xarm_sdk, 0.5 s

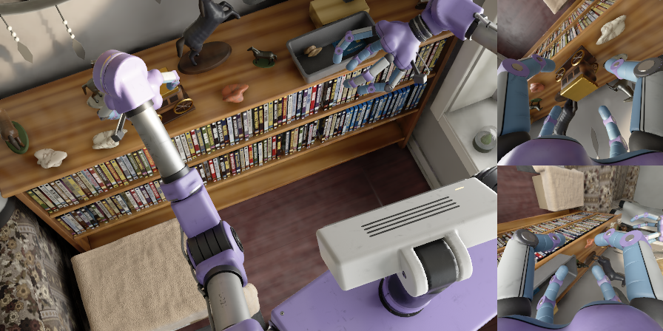R 521 -372 1005, 25 75 -61, 78 21 58, 80, tips 0 -50 179, 49 0 179, 0 49 179, -50 0 179. L 738 95 1042, 31 -15 -94, 12 99 -12, 127, tips 0 73 179, 72 0 179, 0 -73 179, -73 0 179. Camera -8 250 2257, 35 -20 -92, -57 -82 -4
right.set_servo_cartesian([520.9, -372.0, 1004.6, 136.2, -32.6, 132.5])
right.set_gripper_position(348)
right.move_thumb(0.0, -50.1, 179.2)
right.move_index(49.4, 0.2, 178.8)
right.move_middle(0.3, 49.4, 178.6)
right.move_ring(-50.0, -0.1, 179.0)
left.set_servo_cartesian([738.1, 94.8, 1042.3, -172.9, 18.6, 175.4])
left.set_gripper_position(551)
left.move_thumb(0.0, 73.1, 178.6)
left.move_index(72.2, 0.1, 178.6)
left.move_middle(0.1, -73.3, 179.1)
left.move_ring(-73.0, 0.4, 178.6)

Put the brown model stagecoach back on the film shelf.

right.set_servo_cartesian([520.8, -372.0, 1004.5, 136.3, -32.6, 132.5])
right.move_thumb(0.0, -50.2, 179.1)
right.move_index(49.6, 0.2, 178.7)
right.move_middle(0.3, 49.6, 178.5)
right.move_ring(-50.1, -0.1, 178.9)
left.set_servo_cartesian([676.8, 162.3, 1052.6, -170.7, 30.6, 176.4])
left.set_gripper_position(549)
left.move_thumb(0.0, 72.8, 178.6)
left.move_index(72.1, 0.1, 178.7)
left.move_middle(0.4, -73.7, 179.1)
left.move_ring(-73.6, 0.4, 178.2)
